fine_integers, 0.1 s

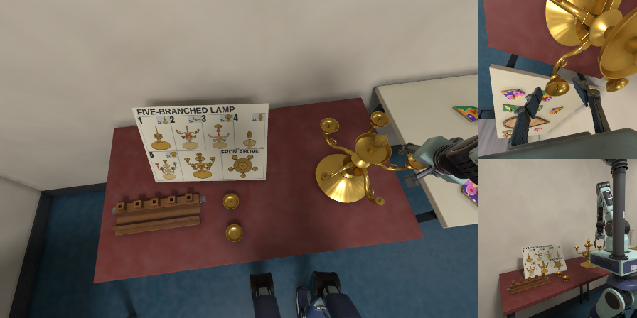R 471 -307 215, 38 -34 -86, 71 70 3, 76. Base. Camera 214 183 814, 43 3 -90, -2 -100 -4
47078,-30689,21528,10264,24224,-2333,7557,0,0,0

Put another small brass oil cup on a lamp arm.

46924,-30527,22329,10269,24221,-2327,7559,2,-2,0
